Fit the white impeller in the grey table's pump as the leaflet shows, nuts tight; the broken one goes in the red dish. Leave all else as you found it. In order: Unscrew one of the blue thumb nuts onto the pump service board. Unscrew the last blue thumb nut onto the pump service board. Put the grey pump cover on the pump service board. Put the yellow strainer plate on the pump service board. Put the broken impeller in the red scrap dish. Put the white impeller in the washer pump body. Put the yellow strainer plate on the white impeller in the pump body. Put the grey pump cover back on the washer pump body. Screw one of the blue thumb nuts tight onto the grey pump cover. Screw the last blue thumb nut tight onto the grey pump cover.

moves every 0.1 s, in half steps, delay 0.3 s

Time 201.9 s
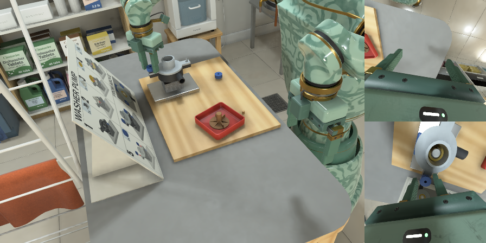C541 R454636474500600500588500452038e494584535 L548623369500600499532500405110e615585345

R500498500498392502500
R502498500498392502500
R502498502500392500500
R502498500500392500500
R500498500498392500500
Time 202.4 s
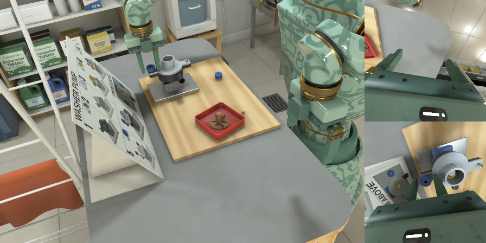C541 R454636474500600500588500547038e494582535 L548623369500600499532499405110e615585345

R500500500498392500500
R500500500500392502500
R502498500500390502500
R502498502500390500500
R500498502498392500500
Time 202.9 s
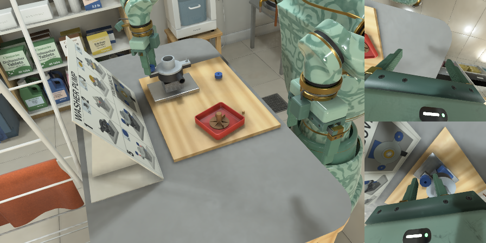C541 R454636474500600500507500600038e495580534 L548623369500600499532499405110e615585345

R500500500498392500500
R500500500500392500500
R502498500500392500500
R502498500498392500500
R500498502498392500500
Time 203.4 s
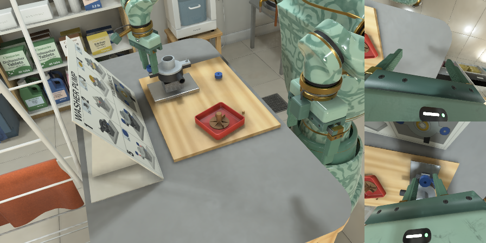C541 R454636474500600500419500559038e495578534 L548623369500600499532499405110e615585345

R500500502498392500500
R502500500500392500500
R502498500500392500500
R500498500498400500500
R500498500498412500500
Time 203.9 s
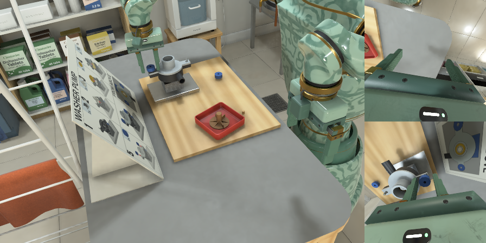C541 R454636474500600500407500463038e496577534 L548623369500600499532499405110e615585345

R500500502500438500500
R502498500500472500500
R502498500
hold
R502500500500500500462
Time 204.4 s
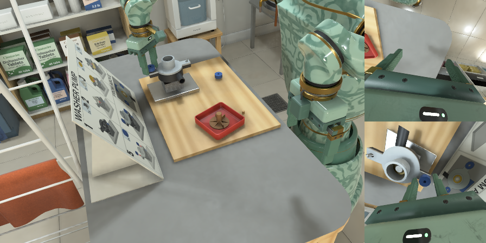C541 R454636474500600500450500413038e496577533 L548623369500600499532500405110e615585345

hold
hold
R500498500
R500498500500518500500
R500498500500546500500
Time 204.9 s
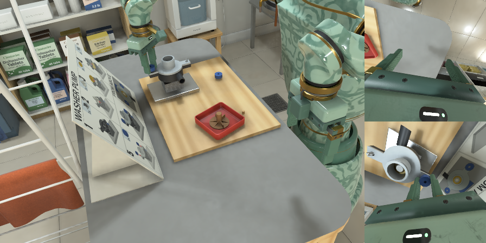C541 R454636474500600500450500413025e496577534 L548623370500600499531499405110e615585345

R500498500500574500500
R500498500502596500500
R500498500502606500500
R500498498502608500500
R500498498502608500500
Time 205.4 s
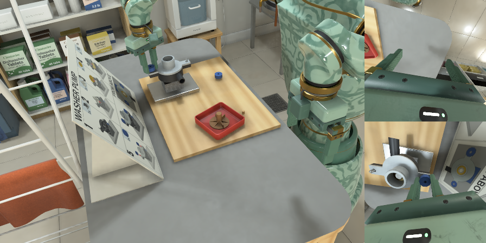C541 R454636475500600500415500448025e496577534 L548623370500600499531499405110e615585345

R500498500502610500500
R500498500502610498500
R500498500500610498500
R500498498500608500500
R498498498500608500500
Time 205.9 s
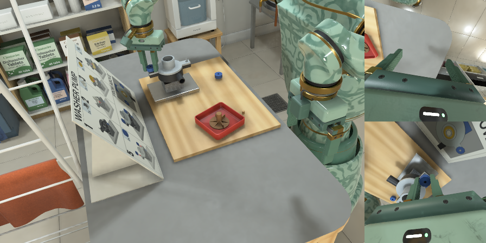C541 R454636475500600500410500545025e495578534 L548623369500600499532499405110e615585345

R498498498500610500500
R498498500500610498500
R498498500500608498500
R498498500500608500500
R498498500500610500500
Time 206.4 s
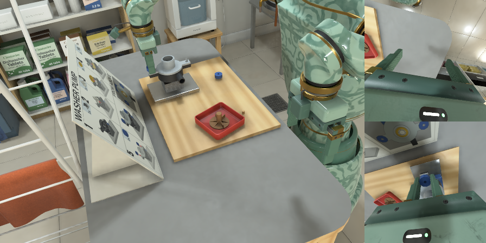C541 R455636474500600500490500600025e495580535 L548623369500600499532499405110e615585345

R498498500502610500500
R498498500502610500500
R498498500502610500500
R500498502502610498500
R500498502502608498500
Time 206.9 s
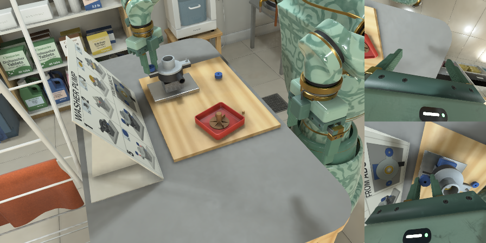C541 R454636474500600499579501561025e495581535 L548623370500600499532499405110e615585345

R500498502502608498500
R500498502502610498500
R500498502502602498500
R500498502500588498500
R502498502500562498500
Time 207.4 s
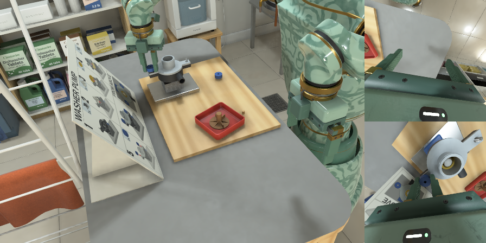C541 R454636474499600500594501465025e494584535 L548623369500600499532500405110e615585345

R502498500500528498500
hold
R502498500500500498500
hold
R502498502500500498513
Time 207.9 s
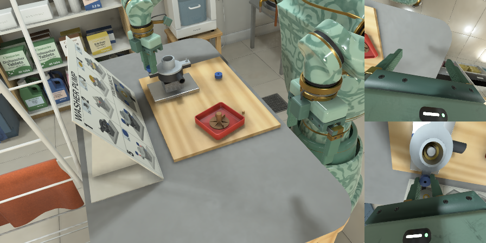C541 R454636474499600500569501427025e494585535 L548623369500600499532499405110e615585345

hold
hold
R500498500
R500498500500484500500
R502498500500454500500
R502498500498424500500
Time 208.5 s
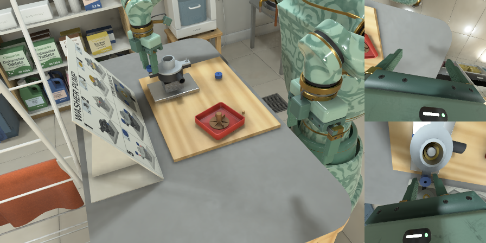C541 R454636474500600500569500427038e494585535 L548623369500600499532499405110e615585345

R502500500498404500500
R502500502500394500500
R502498500500390500500
R500498500500390500500
R500498500498390500500
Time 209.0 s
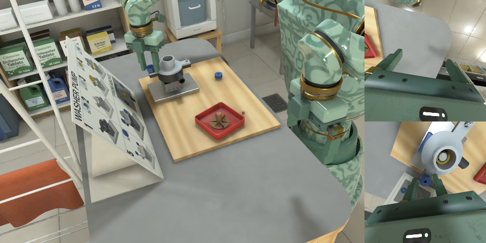C541 R454636474500600500598500479038e494583535 L548623369500600499532499405110e615585345

R502500500498390500500
R500500500498390502500
R500498500500390502500
R502498500500390502500
R502498500498390500500
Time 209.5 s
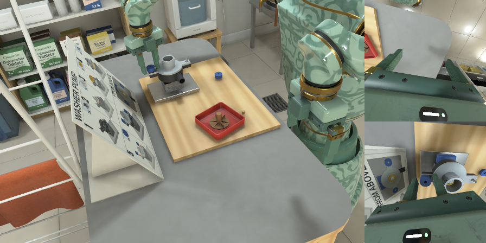C541 R454636474500600500568500573038e495581535 L548623369500600499532499405110e615585345

R500500502498392500500
R500500502500392500500
R502498500500390500500
R502498500498390500500
R500498502498390502500
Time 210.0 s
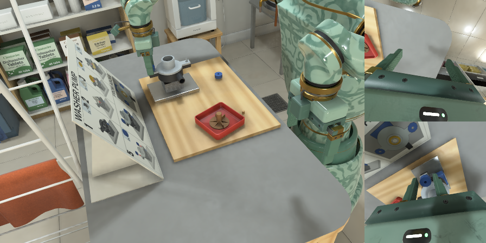C541 R454636474500600500474500596038e495579534 L548623369500600499532499405110e615585345

R500498502498390502500
R502498500500390500500
R500500500500390500500
R500500500500392500500
R500498500498392500500
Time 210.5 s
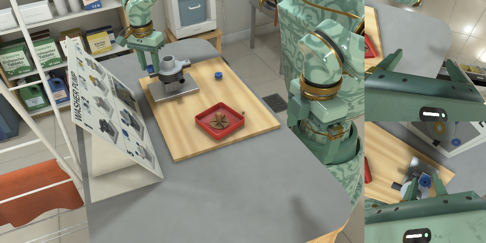C541 R454636474500600500404500527038e496578534 L548623369500600499532499405110e615585345

R502498500498390500500
R502498502500398500500
R502500502500412500500
R500500500500438500500
R500498500500470500500
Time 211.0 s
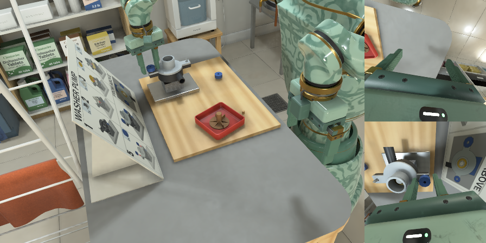C541 R454636474500600500426500433038e496577534 L548623369500600499532500405110e615585345

hold
hold
R502500500500502500462
hold
hold
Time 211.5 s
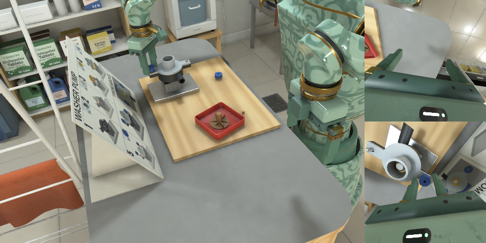C541 R454636474500600500456500410038e496577533 L548623369500600499532500405110e615585345

hold
R500500500500518500500
R500500500500552500500
R500500500500582500500
R500500500500600500500
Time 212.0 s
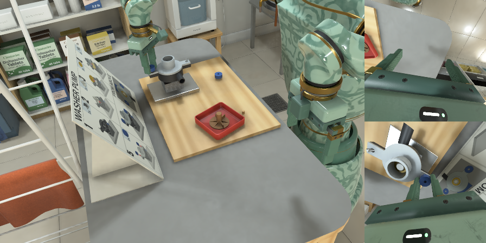C541 R454636474500600500454500411027e496577533 L548623370500600499531499405110e615585345

R500500498500608500500
R500498498500610500500
R500498498502610500500
R500498500502610500500
R500498498500610500500
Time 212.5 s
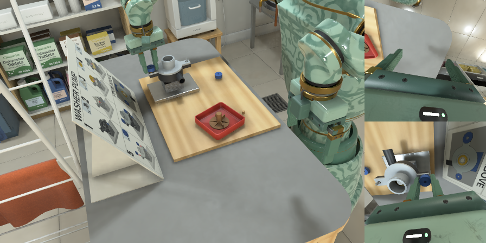C541 R454636475500600500403500474027e496578534 L548623370500600499531499405110e615585345

R500498498500610500500
R500498498500610500500
R500498500500610500500
R498498500500610500500
R498498500502610498500
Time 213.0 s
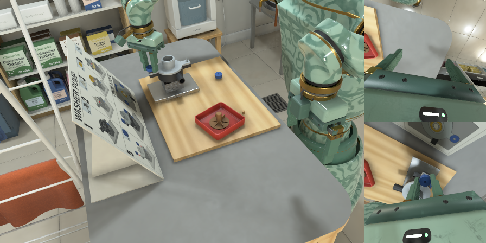C541 R455636474500600500428500569027e495579535 L548623370500600499532499405110e615585345

R498498500502610498500
R498498500502610500500
R498498500502606500500
R498498500502600500500
R498498500502590500500
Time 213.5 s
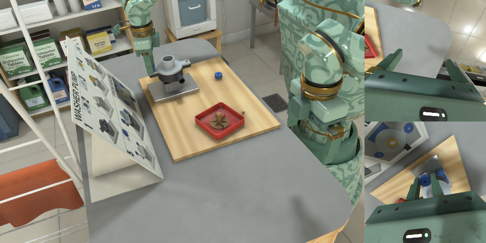C541 R455636474500600500521500598027e495580535 L548623369500600499532499405110e615585345

R500498500502576500500
R500498502502568500500
R500498502502566500500
R500498502502566498500
R500498500500566498500
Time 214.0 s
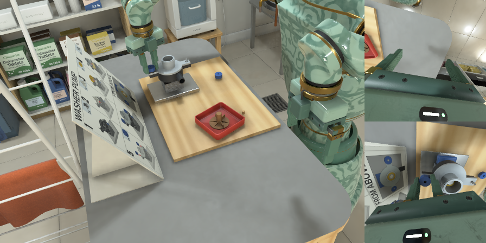C541 R454636474500600499586501551027e494582535 L548623369500600499532499405110e615585345

R500498500500566500500
R500498500500566500500
R500498500500564500500
R500498500500562500500
R500498500500548500500
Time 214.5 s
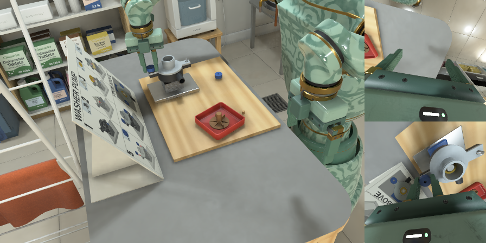C541 R454636474500600500600500494025e494583535 L548623369500600499532499405110e615585345

hold
R500498500500510500500
hold
hold
R500498500500504500513
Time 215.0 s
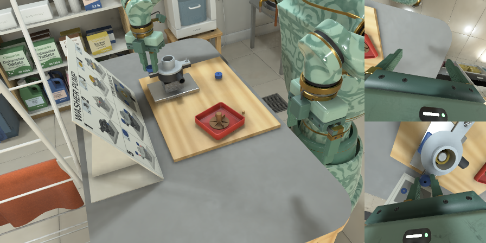C541 R454636474500600500591500459025e494584535 L548623369500600499532499405110e615585345

hold
hold
hold
R502494500
R502482500
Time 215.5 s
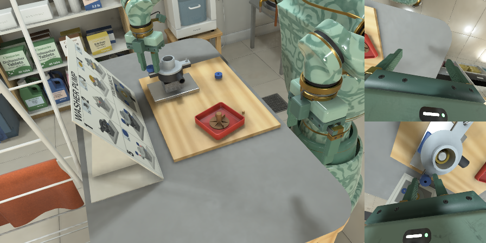C541 R454636474500600500590500457038e494584535 L548623369500600499532500405110e615585345

R502464502500494500500
R504446502500486500500
R514442503500472500500
R530454507500454500500
R551474516500438500500
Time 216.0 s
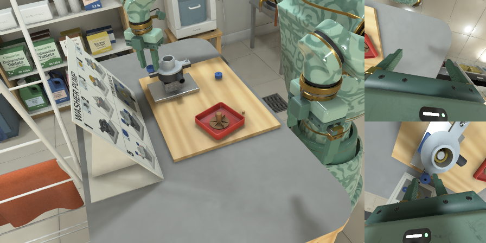C541 R454631474500600500591500459038e495580535 L548623369500600499532499405110e615585345

R573490523500426500500
R589496527500418500500
R597498528500414500500
R599500528500412498500
R599500530502412498500
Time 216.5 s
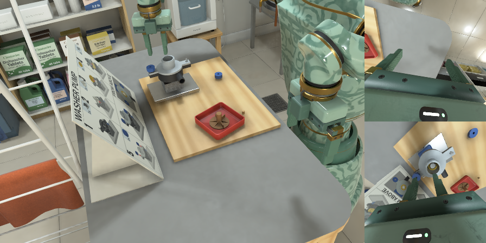C541 R467623478499600500599501511038e497574546 L548623369500600499532500405110e615585345

R599502530502410498500
R599504528500408498500
R591516525500404498500
R579532523500402498500
R561554518500400498500
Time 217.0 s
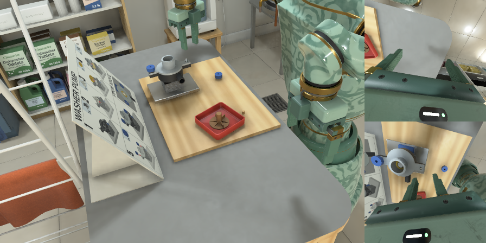C541 R493623485499600500559500581038e501572558 L548623369500600499532500405110e615585345

R544574514500400498500
R526582507500406498500e490528500
R510582502500418500500
R504568500500438500500
R502546500500460500500
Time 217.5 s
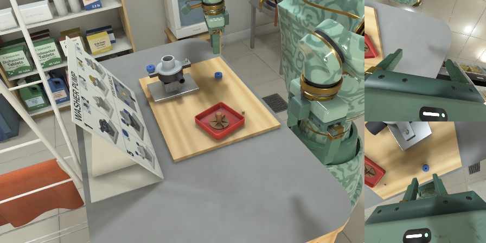C541 R510637490500600500472500596038e500578562 L548623369500600499532500405110e615585345

R500524502500478500500
hold
R500500500
R500498500498500500500
hold
